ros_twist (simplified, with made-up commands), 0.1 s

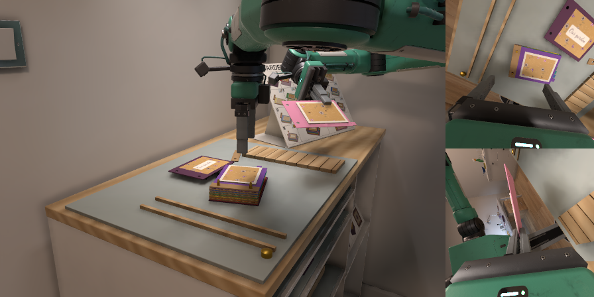R 432 72 187, -71 55 -44, 37 -25 -90, 4. L 486 349 143, 0 0 -100, 44 -90 0, 107. Base. Camera 94 936 335, 59 -76 -29, -79 -61 0

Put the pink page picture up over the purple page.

right_twist: {linear: {x: -0.040, y: 0.036, z: 0.020}, angular: {x: 0.38, y: 0.43, z: -0.39}}
right_gripper: {position: 0.000}
left_twist: {linear: {x: -0.044, y: -0.121, z: 0.188}, angular: {x: 0.00, y: -0.02, z: 0.11}}
left_gripper: {position: 0.110}
cmd_vel: {linear: {x: 0.000, y: 0.000}, angular: {z: 0.00}}
